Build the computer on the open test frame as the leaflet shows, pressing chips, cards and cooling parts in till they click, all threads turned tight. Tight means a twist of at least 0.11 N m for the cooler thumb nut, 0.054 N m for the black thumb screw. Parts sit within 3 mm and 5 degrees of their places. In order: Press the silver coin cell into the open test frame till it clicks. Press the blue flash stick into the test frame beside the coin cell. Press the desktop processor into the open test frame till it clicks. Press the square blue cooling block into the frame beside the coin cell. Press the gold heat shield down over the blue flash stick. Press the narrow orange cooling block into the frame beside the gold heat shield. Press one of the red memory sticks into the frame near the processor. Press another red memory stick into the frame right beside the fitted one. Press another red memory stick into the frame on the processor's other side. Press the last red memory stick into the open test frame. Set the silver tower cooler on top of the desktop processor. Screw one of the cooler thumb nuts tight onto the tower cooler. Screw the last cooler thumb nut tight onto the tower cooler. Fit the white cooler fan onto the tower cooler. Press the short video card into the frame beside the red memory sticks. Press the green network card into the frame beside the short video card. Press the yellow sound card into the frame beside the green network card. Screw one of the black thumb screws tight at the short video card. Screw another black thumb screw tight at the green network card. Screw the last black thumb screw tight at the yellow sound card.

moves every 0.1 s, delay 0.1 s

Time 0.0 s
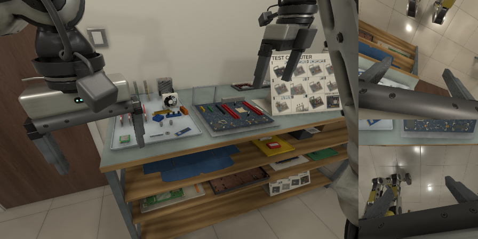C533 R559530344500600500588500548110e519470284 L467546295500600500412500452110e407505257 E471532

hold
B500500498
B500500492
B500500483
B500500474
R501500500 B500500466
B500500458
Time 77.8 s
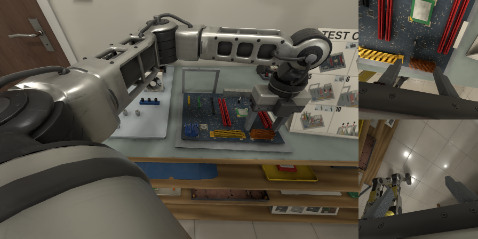C545 R627526200500600500569500428110e559465224 L556577322501600500600499494068e488526341 E546545

L453496521500499500460
L450498522500499501463
L449499523e446499504
L448500523e444499500
L448500523e446499495
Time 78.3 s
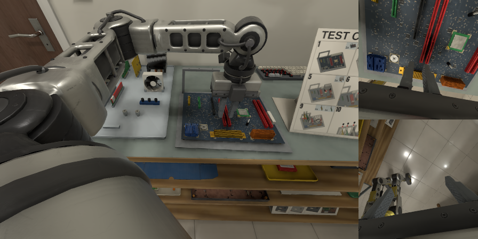C545 R627526200500600500569500428110e559465224 L531576334500600500600500495019e463526345 E546545

L449499523
L449499523
L449498523
L449500523
L449499523500499500500
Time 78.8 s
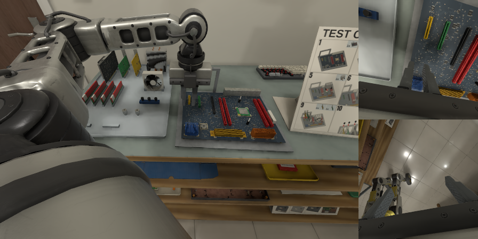C545 R627525200500600500569500428110e559465224 L504574346500600500600500495019e434526340 E546545

L449499523
L449499523
L449499523
L449500523
L449500523
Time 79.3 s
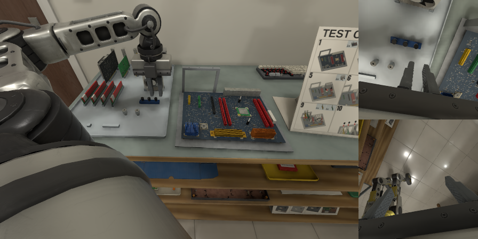C545 R627525200500600500569500428110e559465224 L476573358501600500600499496019e413528328 E546545

L449499523
L448499523
L449499523
L451499522500499501500
L455499520
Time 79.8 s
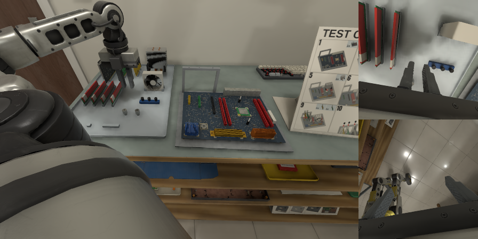C545 R627525200500600500569500428110e559465224 L449573370501600500600499496019e403528317 E546545

L465500515
L478500510
L490499505
L497499502
hold
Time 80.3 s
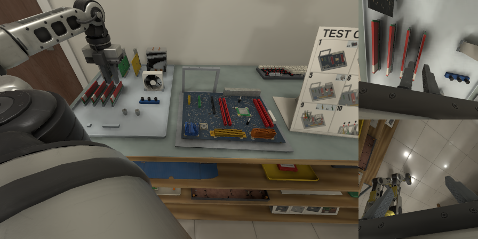C545 R627525200500600500569500428110e559465224 L436573376500600500600500497019e401527314 E546545

hold
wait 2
L500506500
L500512500
L500518500
Re500499500 L500520500e499503499
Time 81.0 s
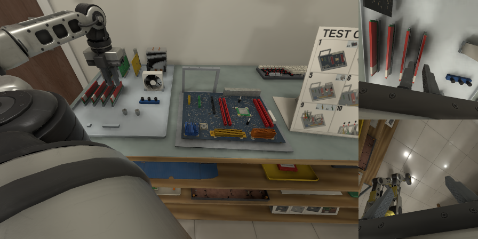C545 R627525200500600500569500428110e559465224 L436576376500600500600500497019e401527314 E546545

L500516500
L500510500
L500505500
hold
L500500500
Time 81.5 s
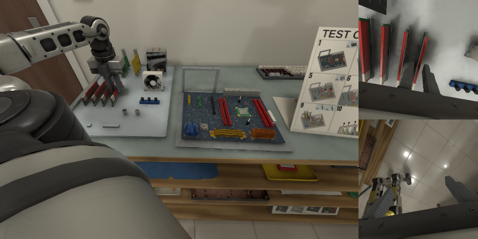C545 R627525200500600500569500428110e559465224 L436582376500600500600500497019e401528313 E546545

L500500500500500500481
hold
hold
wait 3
L500495500
L502489499
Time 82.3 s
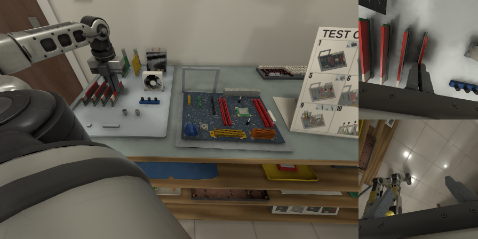C545 R627525200500600500569500428110e559465224 L436582376500600500600500497004e401528313 E546545

L510480498
L519474496
L531469493
L540467491
L545468491
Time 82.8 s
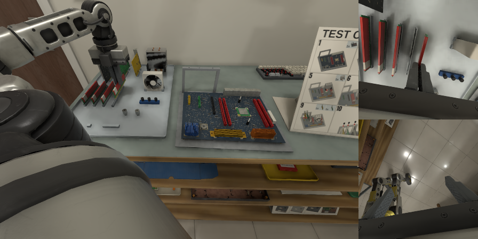C545 R627525200500600500569500428110e559465224 L443571375500600500600500497004e403528316 E546545

L547471490
L550477489500501499500
L552482489
L554485489e531493525
L555487488e534490524
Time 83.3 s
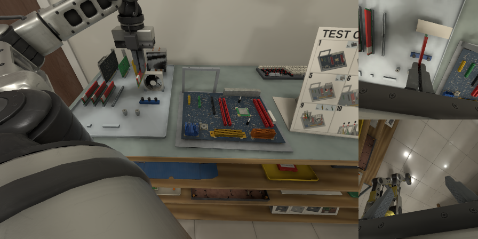C545 R627525200500600500569500428110e559465224 L469557369500600500600500496004e414527328 E546545

L555488488e537490522
L554490488e540491521
L554492489500500500500
L555496488
L555502488
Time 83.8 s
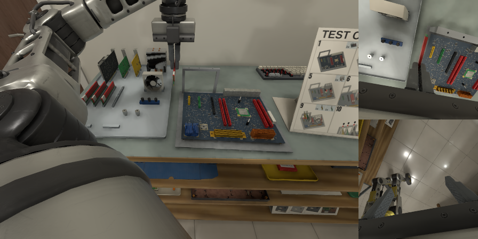C545 R627525200500600500569500428110e559465224 L498552363500600500600500496004e435522340 E546545

L555508489500501500500
L554514489
L553517488
L553518488
L553519489
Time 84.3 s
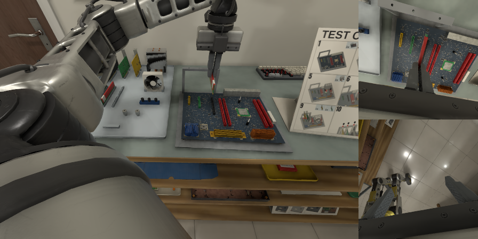C545 R627525200500600500569500428110e559465224 L527557357499600500600501495004e459521345 E546545

L553519489
L552519489
L552518489
L552518489500501499500
L548519490
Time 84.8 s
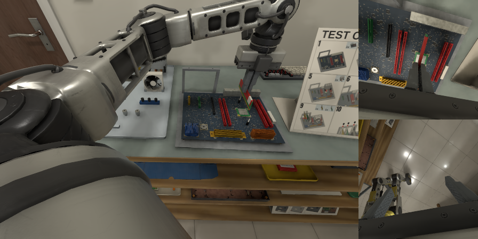C545 R627525200500600500569500428110e559465224 L555567350499600500600501495004e485524342 E546545

L540519492
L526516495
L513511498
L504505500
hold
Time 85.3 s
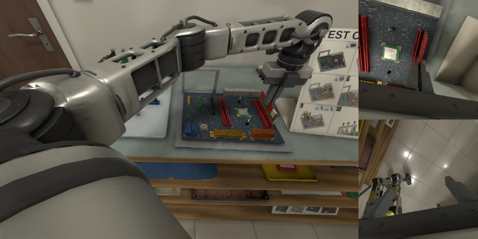C545 R627525200500600500569500428110e559465224 L573576347500600499600500495004e502527334 E546545

hold
L500502501
L500504500
L499506500
L499507500
